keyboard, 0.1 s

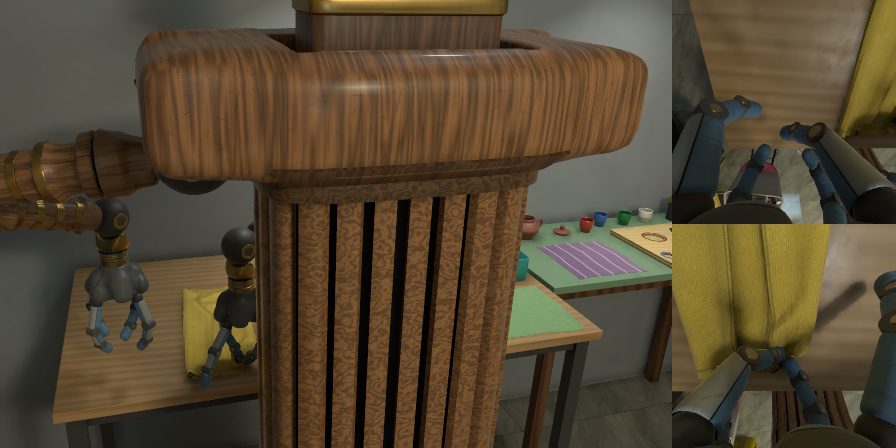R -194 851 1305, 0 100 0, 88 0 -48, 1, tips 0 -10 179, 140 0 160, 0 11 178, -140 0 160. L -454 772 1255, 0 100 0, 48 0 88, 28, tips 0 5 176, 55 0 179, 0 -42 179, -55 0 179. Base. Camera 872, 1 37 93, 100 -3 0

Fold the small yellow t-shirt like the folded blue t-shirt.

R> r3 x1
